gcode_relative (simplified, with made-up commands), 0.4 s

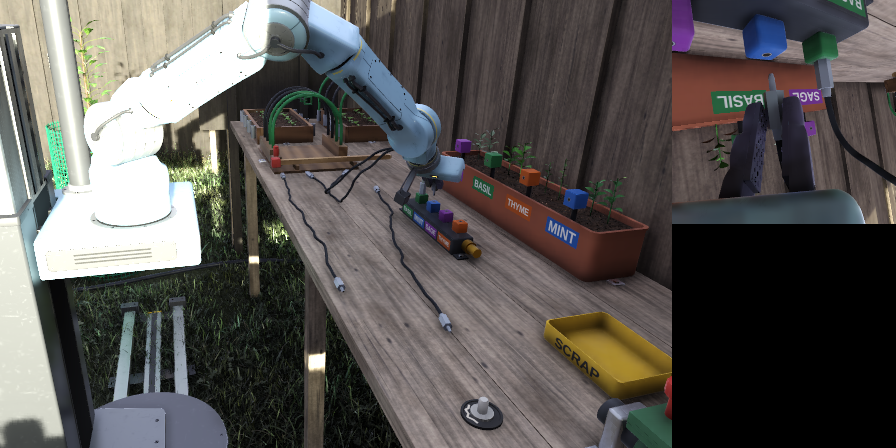R 681 -91 106, 50 50 -71, -71 70 -1, 13. Base. Camera 159 -1092 448, 27 89 -37, 96 -28 3

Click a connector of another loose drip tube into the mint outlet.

G91 G1 X0.0 Y0.0 Z0.0 A0.0 B0.0 C0.0 S0.0
